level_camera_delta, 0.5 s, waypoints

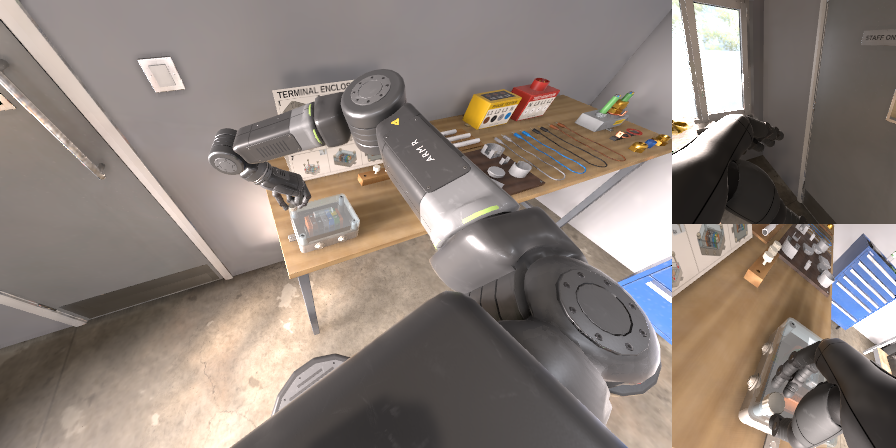R -120 462 450, 0 100 0, 96 0 27, 24, tips 10 26 124, 25 66 126, 6 64 125, -10 43 57, -22 41 51. L -535 106 -60, -32 66 68, 94 33 12, 96, tips 15 12 123, 21 -106 124, 4 -106 125, -13 -107 122, -28 -104 102. Base. Head -32 50. Camera 553, 1 78 63, 100 -1 0

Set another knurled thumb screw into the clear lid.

R580468567500418500517t503493500i499509499m500510500r500498508l500498507 L501500500500500500500 B500500500
